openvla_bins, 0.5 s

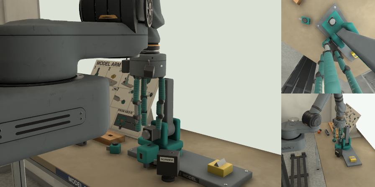R 18 86 859, -1 98 17, 73 -11 68, 50. Base. Camera 373, -1 -98 -19

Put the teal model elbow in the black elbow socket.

123 112 122 142 183 141 122 128 128 128
